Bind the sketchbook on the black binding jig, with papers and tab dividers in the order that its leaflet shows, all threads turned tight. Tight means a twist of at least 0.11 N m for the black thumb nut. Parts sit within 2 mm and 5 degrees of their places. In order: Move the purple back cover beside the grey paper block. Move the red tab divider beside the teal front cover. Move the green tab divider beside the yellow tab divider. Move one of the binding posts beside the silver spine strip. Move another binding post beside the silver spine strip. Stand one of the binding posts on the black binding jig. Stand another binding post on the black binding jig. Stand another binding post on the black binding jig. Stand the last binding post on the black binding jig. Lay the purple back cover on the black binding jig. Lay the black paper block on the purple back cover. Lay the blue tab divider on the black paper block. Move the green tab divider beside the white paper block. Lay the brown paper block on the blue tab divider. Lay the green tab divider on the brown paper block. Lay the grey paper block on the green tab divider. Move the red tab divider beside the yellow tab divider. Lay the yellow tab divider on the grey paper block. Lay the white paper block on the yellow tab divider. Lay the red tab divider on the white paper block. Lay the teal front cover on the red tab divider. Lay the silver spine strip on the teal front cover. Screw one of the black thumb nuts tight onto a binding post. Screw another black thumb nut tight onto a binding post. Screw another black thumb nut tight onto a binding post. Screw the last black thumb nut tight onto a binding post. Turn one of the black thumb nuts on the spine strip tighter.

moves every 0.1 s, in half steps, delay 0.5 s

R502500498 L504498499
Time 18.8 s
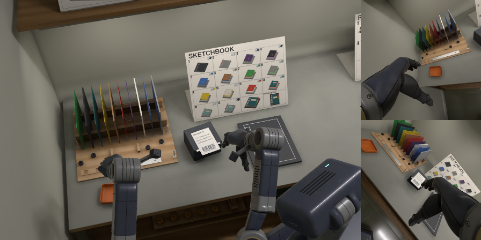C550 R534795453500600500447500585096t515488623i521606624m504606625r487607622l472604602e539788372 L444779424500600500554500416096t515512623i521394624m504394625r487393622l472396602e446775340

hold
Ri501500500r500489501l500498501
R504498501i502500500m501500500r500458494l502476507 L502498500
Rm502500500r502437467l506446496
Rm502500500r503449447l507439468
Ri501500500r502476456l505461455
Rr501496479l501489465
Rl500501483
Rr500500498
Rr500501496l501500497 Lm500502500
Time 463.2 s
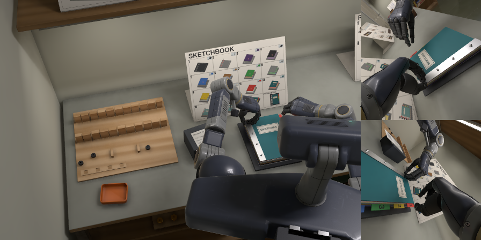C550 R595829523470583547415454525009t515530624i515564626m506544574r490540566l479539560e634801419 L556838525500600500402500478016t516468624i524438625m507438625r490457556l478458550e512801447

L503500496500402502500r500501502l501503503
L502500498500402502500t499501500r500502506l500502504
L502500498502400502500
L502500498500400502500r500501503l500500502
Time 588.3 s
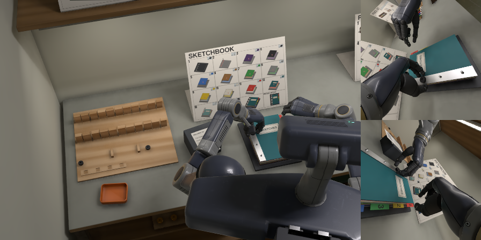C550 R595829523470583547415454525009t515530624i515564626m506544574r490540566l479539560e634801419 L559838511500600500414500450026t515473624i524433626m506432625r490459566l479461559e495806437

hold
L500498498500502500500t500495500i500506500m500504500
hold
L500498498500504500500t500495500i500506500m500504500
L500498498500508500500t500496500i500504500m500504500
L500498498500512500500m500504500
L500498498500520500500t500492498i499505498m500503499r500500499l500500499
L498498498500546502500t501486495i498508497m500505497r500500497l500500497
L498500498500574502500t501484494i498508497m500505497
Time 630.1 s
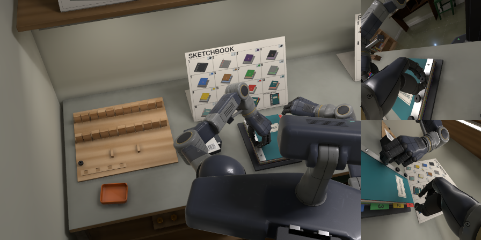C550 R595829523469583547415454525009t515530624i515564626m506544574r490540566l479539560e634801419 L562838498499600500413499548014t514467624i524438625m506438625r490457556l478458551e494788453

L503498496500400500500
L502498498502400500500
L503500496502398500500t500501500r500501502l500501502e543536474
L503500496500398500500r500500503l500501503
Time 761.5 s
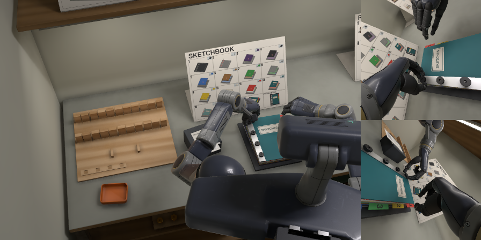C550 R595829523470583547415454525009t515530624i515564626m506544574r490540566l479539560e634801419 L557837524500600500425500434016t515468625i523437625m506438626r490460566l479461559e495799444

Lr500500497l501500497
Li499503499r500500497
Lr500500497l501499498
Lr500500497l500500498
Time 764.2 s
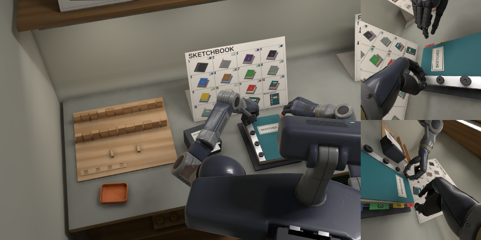C550 R595829523470583547415454525009t515530624i515564626m506544574r490540566l479539560e634801419 L556838524500600500425500434012t515466624i523438624m506440624r490457556l478458551e495800444

L500502502
hold
L500502502
L498504502
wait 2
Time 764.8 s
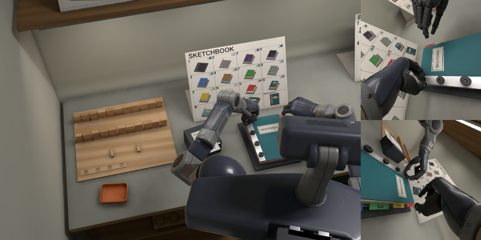C550 R595829523470583547415454525009t515530624i515564626m506544574r490540566l479539560e634801419 L556838524500600500425500434012t515466624i523438624m506440624r490457556l478458551e494799444

hold
hold
L498504498500492500500
L498506498500484500500t500488497m500503500
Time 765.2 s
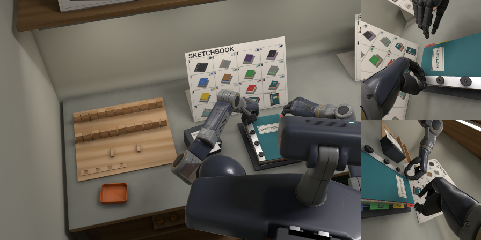C550 R595829523470583547415454525009t515530624i515564626m506544574r490540566l479539560e634801419 L556838525500600500425500434012t515467624i523438624m506440624r490457556l478458551e494799445

L498506500500478500500
L496506499500476502500
L496506499500476502500
L498506498498478500500
L498506498498482500500t503488496m500504499
L498508498500488502500
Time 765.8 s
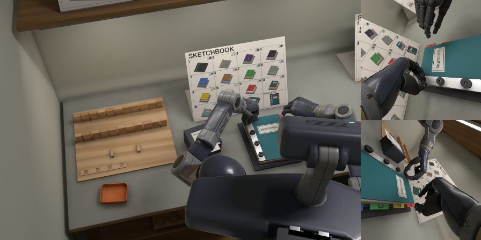C550 R595829523470583547415454525009t515530624i515564626m506544574r490540566l479539560e634801419 L557838524501600500430501429013t515467624i523438624m506440625r490457556l478458551e495800443

L498508498500494502500
L500506498
hold
L502506500t505487496i499504499
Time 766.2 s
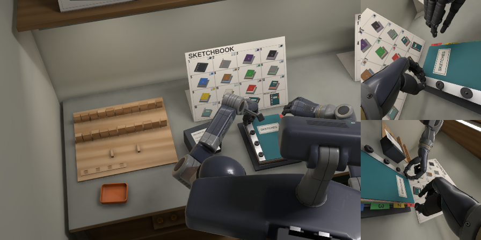C550 R595829523470583547415454525009t515530624i515564626m506544574r490540566l479539560e634801419 L557837524501600500442501418013t513466624i523439624m506439625r490457556l478458551e496802442

hold
L500506502
L498506502
hold
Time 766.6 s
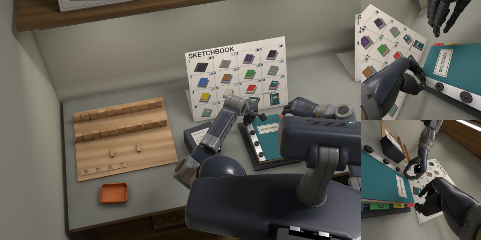C550 R595829523470583547415454525009t515530624i515564626m506544574r490540566l479539560e634801419 L557838524500600501445501416013t513467624i523439624m507439625r490457556l478458551e496802442

L498506500
L498506498
Lt506487496
L498506498
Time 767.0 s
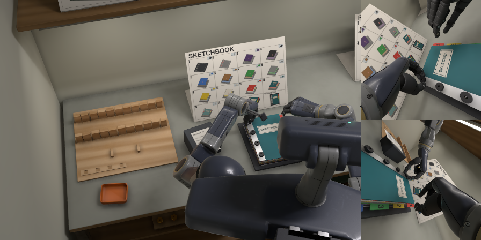C550 R595829523470583547415454525009t515530624i515564626m506544574r490540566l479539560e634801419 L557838525500600500445500416013t513467624i523439624m507440625r490457556l478458551e496802442

hold
hold
L498502498
L498500498
L498500498498506500500
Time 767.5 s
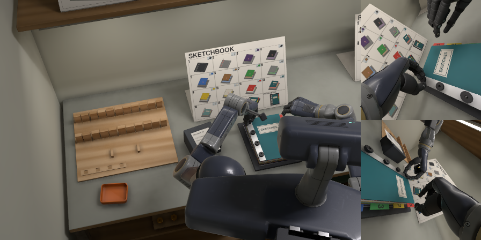C550 R595829523470583547415454525009t515530624i515564626m506544574r490540566l479539560e634801419 L557838525500600500445500416013t514467624i523438624m507440625r490457556l478458551e496802442

L498498498500514500500
L498500498500518500500
L500500498500518500500t502488496i499507498
L500500498500518500500
L500500500500518500500
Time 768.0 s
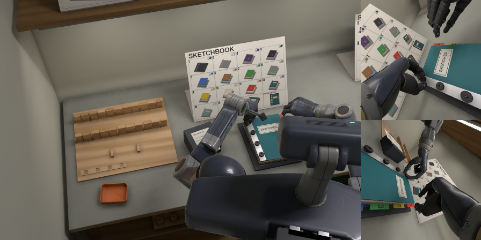C550 R595829523470583547415454525009t515530624i515564626m506544574r490540566l479539560e634801419 L557837524500600500444500417013t516466624i523437625m507440625r490457556l478458551e496802442

L500500500500518500500t501492498i499505499m500501500
L500498498500518500500t501491497i499506498e496486512
L501498496500518500500t500490497i499507498m500501500
L501500496500518500500t499491497
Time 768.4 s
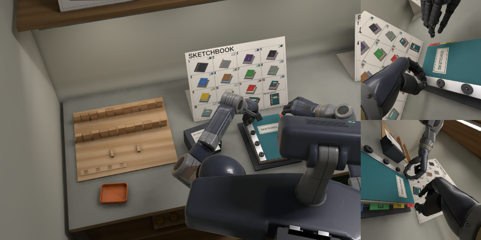C550 R595829523470583547415455525009t515530624i515564626m506544574r490540566l479539560e634801419 L556837524500600500433500426012t517466624i524437625m506440625r490457556l478458551e495800443

L500500498500518500500t499493498i499506499
L502500498500518500500t498493498m500500501
L502500498500518500500t498491497i499507498m500501500
L500500498500518500500t497492498m500499500
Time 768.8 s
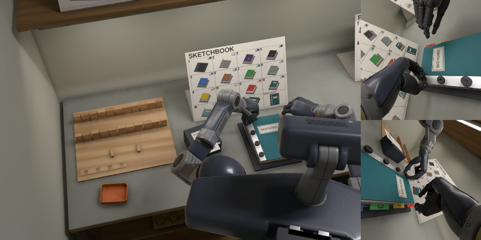C550 R595829523470583547415455525009t515530624i515564626m506544574r490540566l479539560e634801419 L556837525500600500423500436012t518466624i524437625m506440625r490457556l478458551e494798445

L499500496500518500500t497491497m500500499
L499500496500518500500t497489497i499507498m500501500
L501500496500518500500
L503500496498518500500
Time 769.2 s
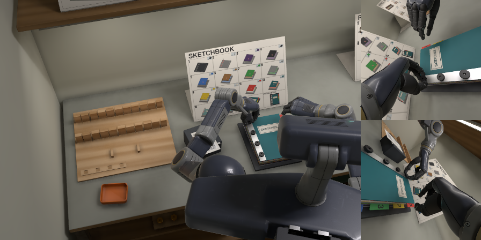C550 R595829523470583547415455525009t515530624i515564626m506544574r490540566l479539560e634801419 L556837525500600500415500447012t518466624i523437625m506441625r490457556l478458551e495796447

L502500498498518500500i499508498
L500500498500518500500t497489496
L500500498
L500500498500504500500
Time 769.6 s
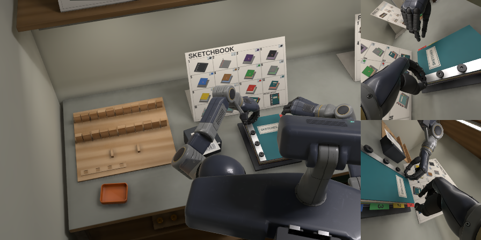C550 R595829523470583547415455525009t515530624i515564626m506544574r490540566l479539560e634801419 L556838525500600500409500459012t518466624i523437625m506441625r490457556l478458551e495795449

hold
hold
L500502498500492502500t497490496i499508497
L500502498500484502500
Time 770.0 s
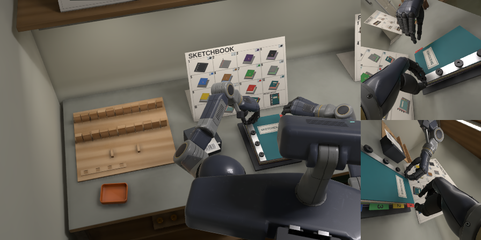C550 R595829523470583547415454525009t515530624i515564626m506544574r490540566l479539560e634801419 L556837525500600500405500470012t517465624i523437625m506441625r490457556l478458551e497793451

L499502496500482500500
L498504498500482500500e491506493
L498504498500484500500
L498506498500486500500
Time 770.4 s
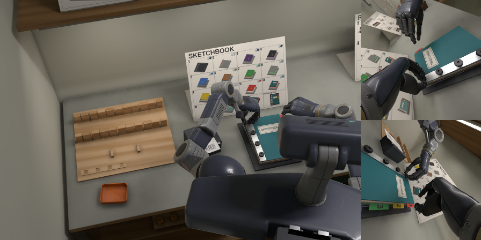C550 R595829523470583547415454525009t515530624i515564626m506544574r490540566l479539560e634801419 L557838525500600500405500468012t516466624i524437625m506441625r490457556l478458551e497793451

L498506498500490500500
L498508500500492502500
L498510500
hold
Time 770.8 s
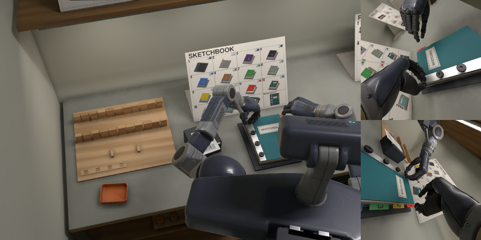C550 R595829523470583547415454525009t515530624i515564626m506544574r490540566l479539560e634801419 L557838525500600500410500456012t514466623i524438625m506440625r490457556l478458551e495795448

L496510497
Lt501489497
hold
hold
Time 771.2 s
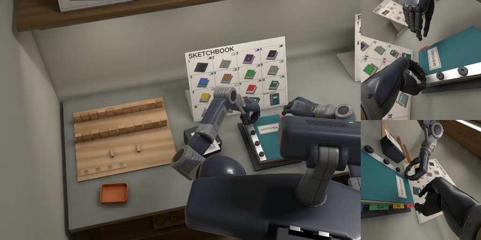C550 R595829523470583547415454525009t515530624i515564626m506544574r490540566l479539560e634801419 L557838525500600501413501451012t514466623i524438624m506440625r490457556l478458551e495795448

hold
L496510497498492502500
L495508495498484500500
L495506495498482500500t502489497
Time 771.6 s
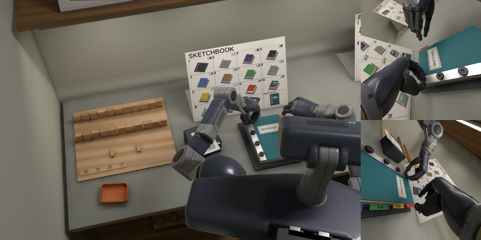C550 R595829523470583547415454525009t515530624i515564626m506544574r490540566l479539560e634801419 L557838525500600501413501451012t514466623i524438624m506440625r490457556l478458551e495796447

L497504495498482502500
L496506497498480502500
L496506499500480500500
L496506497500480500500t504489497m500503499
L494506497498480502500
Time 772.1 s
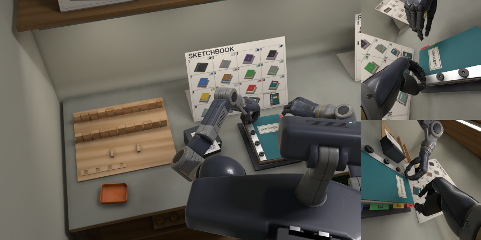C550 R595829523470583547415454525009t515530624i515564626m506544574r490540566l479539560e634801419 L557838524501600501417501445012t513466623i524438624m506440625r490457556l478458551e494797446

L494506497498480502500
L496506497498480502500
L496504497500480502500t506489497
L496504499500482500500
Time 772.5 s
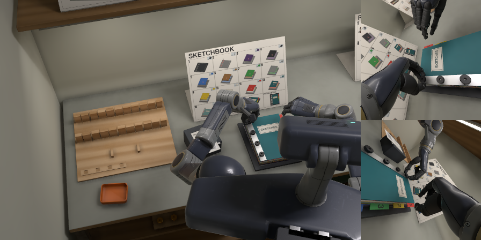C550 R595829523470583547415454525009t515530624i515564626m506544574r490540566l479539560e634801419 L557837524501600501425501434013t513466624i524438624m506439625r490457556l478458551e494799444

L496504499500488500500
hold
hold
hold
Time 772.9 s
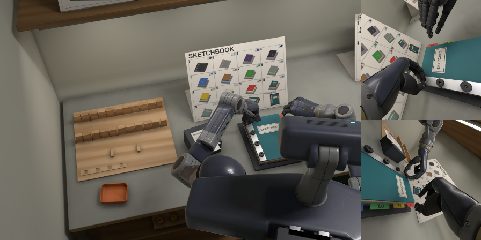C550 R595829523470583547415454525009t515530624i515564626m506544574r490540566l479539560e634801419 L557838524500600500435500424012t512466623i524439624m506439625r490457556l478458551e494801442

Lt507489497i498507498m500504500
hold
L498504500498498500500
hold
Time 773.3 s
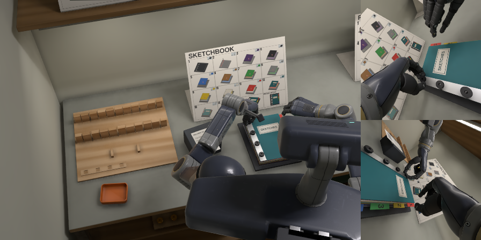C550 R595829523470583547415454525009t515530624i515564626m506544574r490540566l479539560e634801419 L556838524500600501440501420012t513466624i524438624m506439625r490457556l478458551e495801442

hold
L496506497500492500500e498498502
L496506497500486500500
L497506495498482500500t507488496
L499506496498482500500
L498506498498482502500
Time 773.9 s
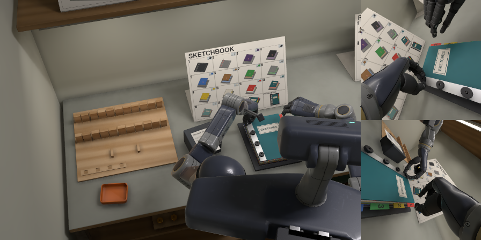C550 R595829523470583547415454525009t515530624i515564626m506544574r490540566l479539560e634801419 L556837524500600500440501420012t514466624i524439625m507440625r490457556l478458551e495801442

L498506500498482502500
L498506500500482500500
L496506497500482500500
L498500498500482500500t505490497i499506498m500502499
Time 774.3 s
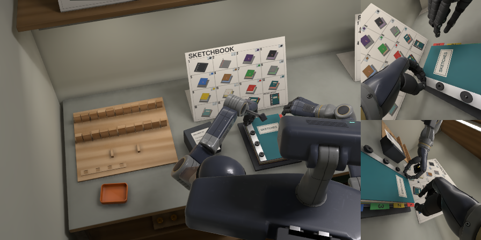C550 R595829523470583547415454525009t515530624i515564626m506544574r490540566l479539560e634801419 L556838524501600501449501414012t515466624i523438625m507440625r490457556l478458551e495802441

L499498496500482500500t504489497
L501498496500482500500t504488497i499507498m500503499
L500498498500484500500t504489497
L500500500500484500500
